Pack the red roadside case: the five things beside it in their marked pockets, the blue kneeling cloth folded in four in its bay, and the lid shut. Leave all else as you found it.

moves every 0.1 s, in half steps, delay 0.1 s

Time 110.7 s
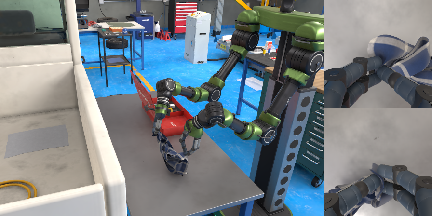C526 R490680545478597491498509600000t500495641i512507645m488507644e568657616 L526680500478597491425489566000t500507644i512496646m488499646e619670530

R433402530484506533500 L423402447486504535500
R432406532486506535500 L422406445486504535500
R429408531484506536500 L419408445484504536500
R430410533484506536500 L417410442484504536500
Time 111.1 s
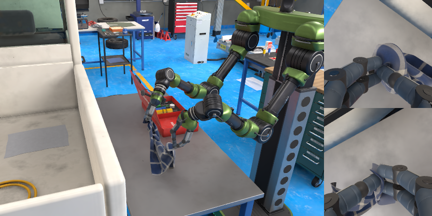C526 R479665549460590484498517598000t500495641i512507645m488507644e566657619 L512664491460590484430481569000t500507644i512496646m488499646e612664525

R430410533484504536500 L417410442484504536500
R432414532486504535500 L420414444484504536500
R435418529486504532500 L424420449484502533500
R447434526489504525500 L439434460488502528500
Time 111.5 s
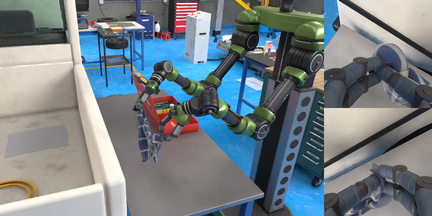C526 R467650554443579478497525597000t500495641i512507645m488507644e563656621 L498650481443579478436474572000t500507644i512496646m488499646e605657519

R464450518491504519500 L456450470492502520500
R479470512494502512500 L476470483494502512500
hold
L499492498498500504500
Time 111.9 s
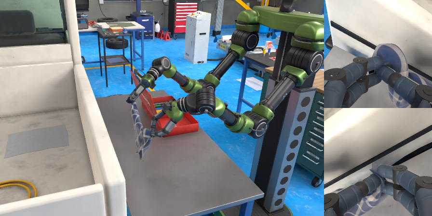C526 R460643557435571475496529595000t500495641i512507645m488507644e560654623 L491642476435571475440471574000t500507644i512496646m488499646e601653516

hold
hold
hold
hold
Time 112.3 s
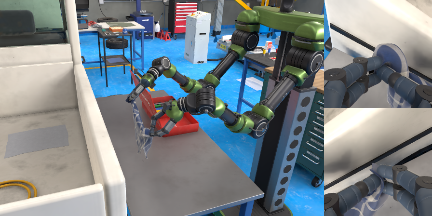C526 R460642557434571475496530595000t500495641i512507645m488507644e560654623 L491642476434571475440470574000t500507644i512496646m488499646e601653516

hold
hold
hold
hold
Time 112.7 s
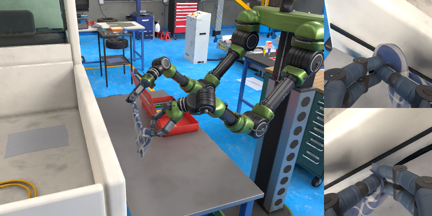C526 R460642557434571475496530595000t500495641i512507645m488507644e560654623 L490642476434571475440470574000t500507644i512496646m488499646e601653516

hold
hold
hold
hold
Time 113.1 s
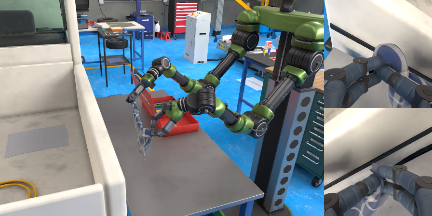C526 R460642557434571475496530595000t500495641i512507645m488507644e560654623 L491642476434571475440470574000t500507644i512496646m488499646e601653516

hold
hold
hold
hold
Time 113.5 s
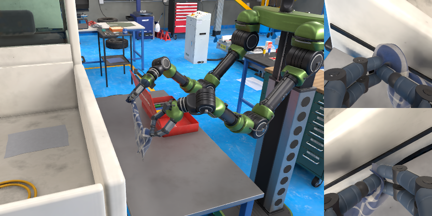C526 R460642557434571475496530595000t500495641i512507645m488507644e560654623 L491642476434571475440470574000t500507644i512496646m488499646e601653516

hold
hold
hold
hold
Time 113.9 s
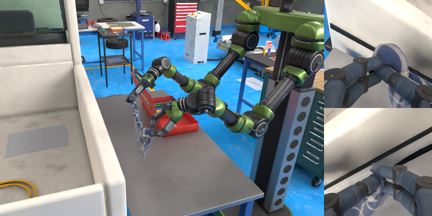C526 R460642557434571475496530595000t500495641i512507645m488507644e560654623 L491642476434571475440470574000t500507644i512496646m488499646e601653516

hold
hold
hold
R515514507 L515516507
R528534515 L530536511
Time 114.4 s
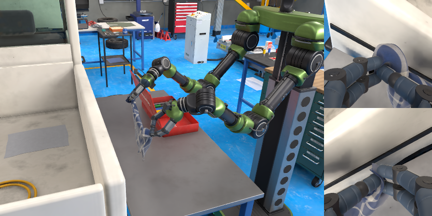C526 R460642557434571475496530595000t500495641i512507645m488507644e560654623 L491642476434571475440470574000t500507644i512496646m488499646e601653516

R550564526 L553564516
R566584534 L571582520
R581592541 L586592524
R590590544502500499500 L597590529500500497500
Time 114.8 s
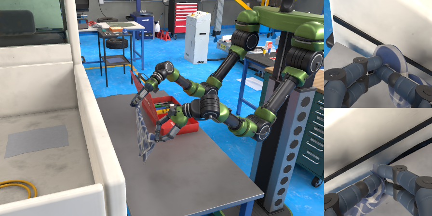C526 R466651560434571475496530595000t500495641i512507645m488507644e567661626 L497650478434571475440470574000t500507644i512496646m488499646e608659519

R601580548502500496500 L606580532502500496500
R608572551503500493500 L614570536503500493500
R613564555504500492500 L618564538504500492500
R614562553505500489500 L620560540503500490500
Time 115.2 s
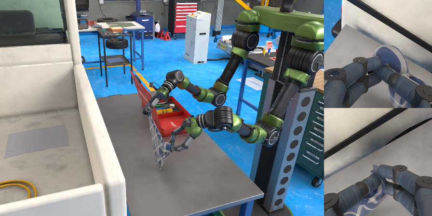C526 R481664567435572475496529596000t500495641i512507645m488507644e582672634 L513664482435572475440471574000t500507644i512496646m488499646e623671526

R613564552507500485500 L618564538505500489500
R611570549509500481500 L617568539505502487500
R610574547512500479500 L614574539508502484500
R609576545514500478500 L611578539507502483500
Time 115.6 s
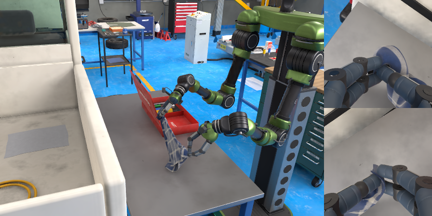C526 R499675575440577477498526596000t500495641i512507645m488507644e598679642 L532674489439576477438472574000t500507644i512496646m488499646e638678535

R607578546514500478500 L611580539507502483500
R606578545513500476500 L608580538507502483500
R607578546513498476500 L610578540508502484500
R606578545514498475500 L610578540508502484500
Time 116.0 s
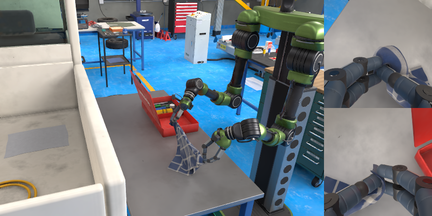C526 R517688582450585483500520598000t500495641i512507645m488507644e611681650 L550687495445582481437475573000t500507644i512496646m488499646e651681545

R609580545514498475500 L611578539507502483500
R607580544514500475500 L610578537507504483500
R606580545513500476500 L610578537507504483500
R606578545513500476500 L608578538508502484500
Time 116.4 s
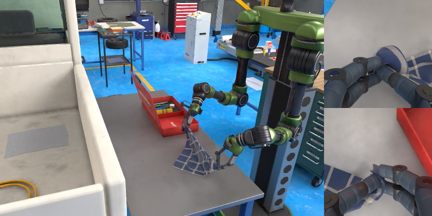C526 R534701589462592489502512599000t500495641i512507645m488507644e623682658 L568700501453587485436477573000t500507644i512496646m488499646e663682555

R603576544514498478500 L607578539508502484500
R599572542514498478500 L602574536508502484500
R580560533512498482500 L583560529505502487500
R559542524508500487500 L560542521503500490500
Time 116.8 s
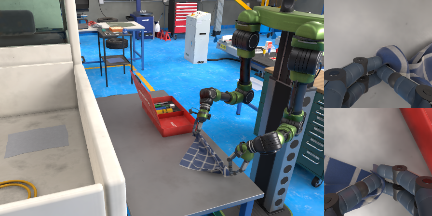C526 R551713596474596496502505600000t500495641i512507645m488507644e634680666 L585713507460591490435479573000t500507644i512496646m488499646e671680567

R533524516504500492500 L534524513503500493500
hold
hold
hold
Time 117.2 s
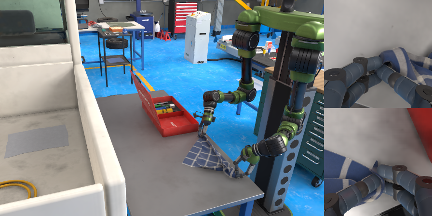C526 R558719600479598500502501600000t500495641i512507645m488507644e638679669 L593719510464593492435481573000t500507644i512496646m488499646e673679572

R502500499
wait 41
L502498499
L505498497t500484491i500511493m500511493
L507498495t500503499i500493499m500491499
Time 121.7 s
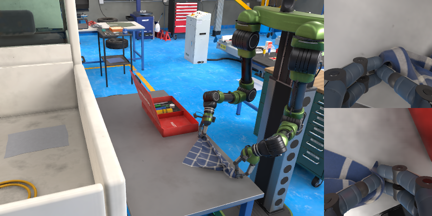C526 R559719600480598500502501600000t500495641i512507645m488507644e638679669 L593719510464593492434481573000t500507644i512496646m488499646e673679572

L507498493t500519501i500483500m500475501
L511496487t500522502i500477501m500477501
L514488482t500522502i500478502m500477501
L518474477t500510501i500488501m500488500
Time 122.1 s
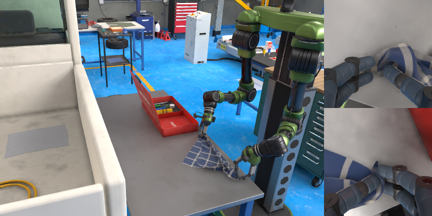C526 R559719600480598500502501600000t500495641i512507645m488507644e638679669 L594718508464593492434481573020t500520645i512484646m488482647e672679572

L515454477499502498500t500503500
L496430481497504492500m500499500
L471414491497508485500
L433420513498518480500
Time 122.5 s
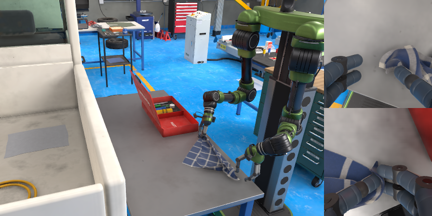C526 R559719600480598500502501600000t500495641i512507645m488507644e638679669 L596714505464593492435481573041t500530646i512472647m488471647e669680569

L404442537498526477500m500501500
L385472563499536478500
L378494577500540480500
L379508589501542484500
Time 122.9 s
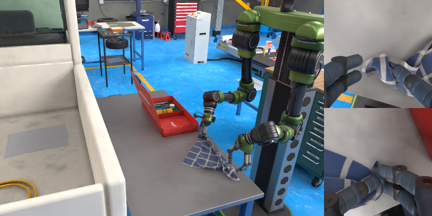C526 R559719599480598500502501600000t500495641i512507645m488507644e638679669 L583702509476597494443490581041t500529646i512472647m488472647e662682555

L381516595502542486500
L382514597501542487500
L381512595499540488500
L379506592498538487500
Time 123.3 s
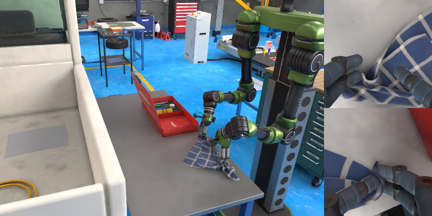C526 R558719599480598500502501600000t500495641i512507645m488507644e638679669 L564704523484599499462495592041t500529646i512472647m488472647e649681546

L381502588496536488500
L394500578496534488500
L414502566497528490500
L447502543
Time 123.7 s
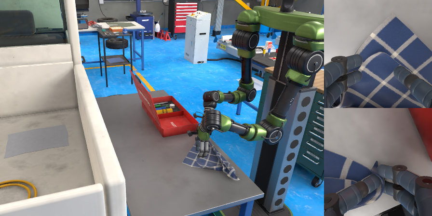C526 R558719599480598500502501600000t500495641i512507645m488507644e638679669 L547705535491600499479499598041t500529646i512472647m488472647e631677543

L475500523500510497500
hold
hold
hold
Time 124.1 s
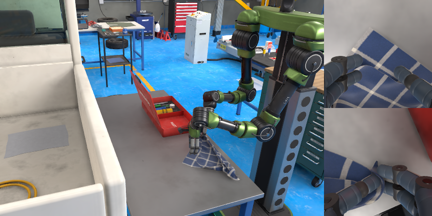C526 R558719600480598500502501600000t500495641i512507645m488507644e638679669 L538705542495600499489500599041t500529646i512472647m488472647e623674544

hold
hold
hold
L502500499
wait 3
L496524498500504497500
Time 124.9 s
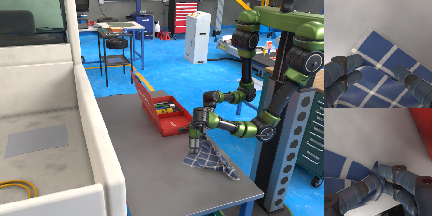C526 R558719600480598500502501600000t500495641i512507645m488507644e638679669 L538706542495600500490500599041t500529646i512472647m488472647e623674544

L492548496500506493500
L489566495500506490500
L493568497
L497560500501504494500
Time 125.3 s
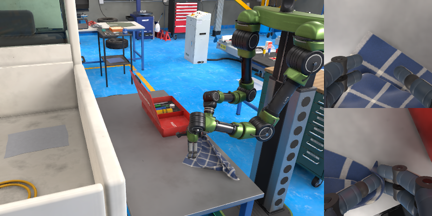C526 R558719600480598500502501600000t500495641i512507645m488507644e638679669 L536713541499600500492500600041t500529646i512472647m488472647e621673543

L500548500
L502530499500502500500
hold
L503506500
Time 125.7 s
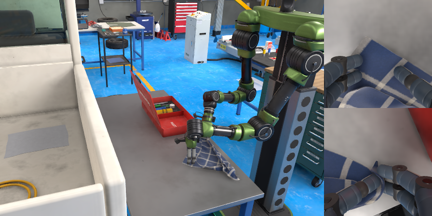C526 R559719600480598500502501600000t500495641i512507645m488507644e638679669 L536720541500600500494500600040t500529646i512472647m488472647e621673543

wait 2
Lt500497500i500502500m500502500
L503504500t500495500i500505500m500505500
hold
Lt500495500i500505500m500505500
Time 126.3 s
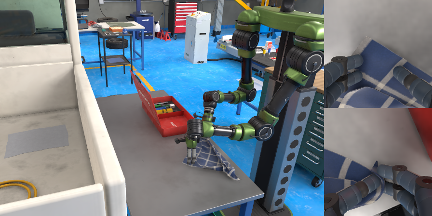C526 R559719600480598500502501600000t500495641i512507645m488507644e638679669 L536720541500600500494500600039t500529645i512473647m488473646e621673543

Lt500495500i500505500m500505500
Li500505500
Lt500496500i500504500m500504500
Lt500496500i500504500m500504500
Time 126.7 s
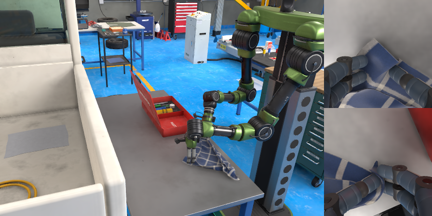C526 R558719600480598500502501600000t500495641i512507645m488507644e638679669 L536720541500600500494500600026t500522645i512479646m488479646e621673543

Lt500496500i500504500m500504500
Lt500496500i500504500m500504500
Lt500496500i500504500m500504500
L503506500t500496500i500504500m500504500
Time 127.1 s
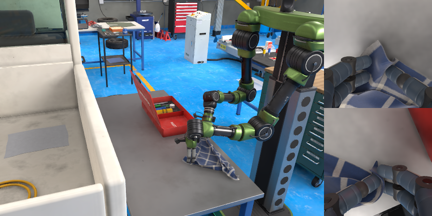C526 R559719600480598500502501600000t500495641i512507645m488507644e638679669 L536720541500600500494500600017t500518645i512484646m488483646e621673543

Lt500496501i500504501m500504501
L503504500i500504501m500504501
Lt500496501i500504501m500504501
Lt500495500i500505500m500505500
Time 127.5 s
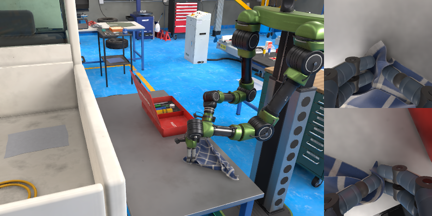C526 R559719600480598500502501600000t500495641i512507645m488507644e638679669 L536720542500600500494500600010t500514645i512488646m488487646e621673543

Lt500495500i500506500m500506500
Lt500495500i500506500m500505500
L504504499t500495500i500505500m500505500
Lt500499500i500506500m500506500
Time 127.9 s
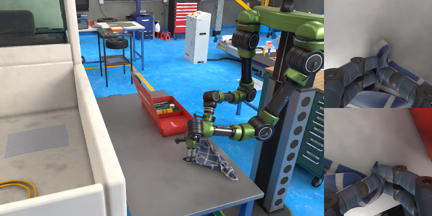C526 R558719600480598500502501600000t500495641i512507645m488507644e638679669 L536720542500600500494500600000t500509646i512494647m488493647e621673543

Lt500500499
Lt500491496i500508497m500507497
Lt500480490i500514492m500514492
Lt500471483i500520487m500520488
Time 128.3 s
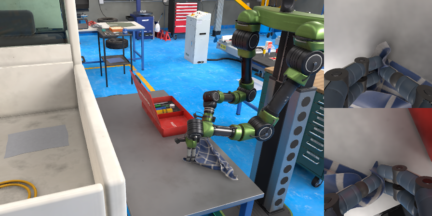C526 R558719600480598500502501600000t500495641i512507645m488507644e638679669 L536720541500600500494500600000t500510646i512497647m488496647e621673543

L503504500t500471483i500521487m500521488
Li500521488
Lm500520489
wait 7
R496482498 L499484496
R487460492 L496464491500498500500
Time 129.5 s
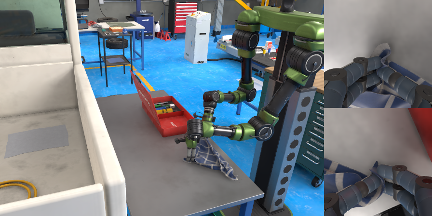C526 R558719600480598500502501600000t500495641i512507645m488507644e638679669 L536720542500600500494500600000t500508645i512497646m488497646e621673543

R471432484498500504500 L486434483500496503500
R455414475496500505500 L477414475499494508500
R436406465494500509500 L467402464499490513500
R421404458494500512500 L461402456498486518500
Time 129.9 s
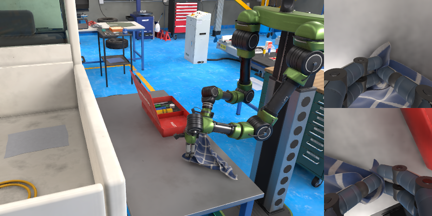C526 R553709597478598498502502600000t500495641i512507645m488507644e634680666 L533710539498600500492500600000t500508645i512497646m488497646e619672542

R412406452493500515500 L455404451499482523500
R408408450493500515500 L454406449500482524500
R408408450492500516500 L453406448500482524500
R405408450492500516500 L451408449500482524500
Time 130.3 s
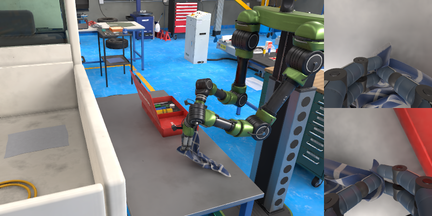C526 R539694589471595495502506600000t500495641i512507645m488507644e620682656 L525695531486599499483499598000t500508645i512497646m488497646e615670539

R405408450490500517500 L450408447497480524500
R405410450491500519500 L451408449499480526500
R405410450491500519500 L450408447499480526500
R404412448491500519500t500517491 L452410446499482526500
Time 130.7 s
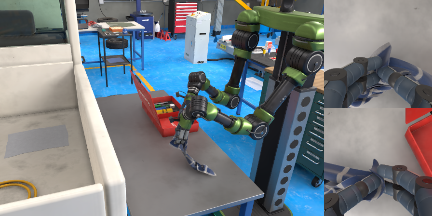C526 R523680581462592490501511599000t500495641i512507645m488507644e605680645 L517680522473596496472496596000t500508645i512497646m488497646e610666535

R403414447490500517500 L450412447499482526500
R400418446490500517500 L449416446499480526500
R400420446490500517500i500484492 L449418446499480526500
R398420447490500517500 L446420445499480526500
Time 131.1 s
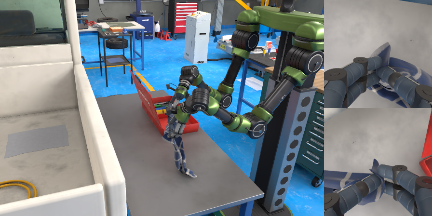C526 R507666572454588486500516599000t500495641i512507645m488507645e590675636 L508667513460592492463492593000t500508645i512497646m488497646e606662530

R398420447491500519500 L448420444499480526500
R398422447491500519500 L448420444499480526500
R397422446491500519500 L446420445499482526500
R399422444490500517500 L447422447499482526500
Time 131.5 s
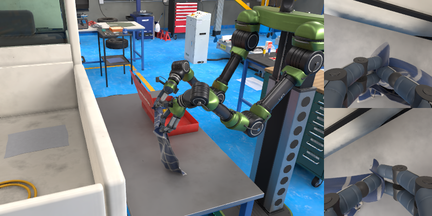C526 R492655564447583482498520598000t500495641i512507645m488507645e577668628 L500655505451586488456488589000t500508645i512497646m488497646e601657526

R398422447490500517500 L446420445497480527500
R398422447490500517500 L449422446499480526500
R403426451490500517500 L450424447497482524500
R412430452492500516500 L455430454499484523500
